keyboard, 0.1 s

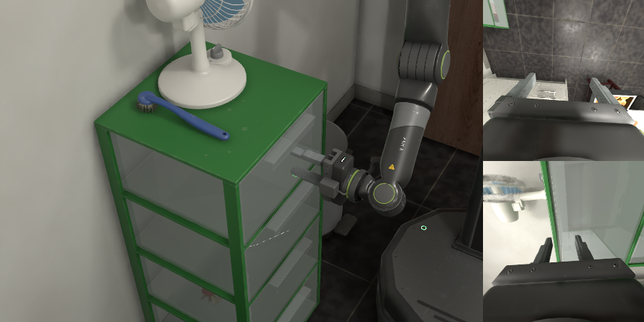R 64 1034 1092, -83 0 56, 0 100 0, 45. L 417 897 569, 0 100 0, 83 0 -55, 110. Camera 1884, -4 68 73, 100 5 0

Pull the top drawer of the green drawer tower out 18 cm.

R> a4 w2
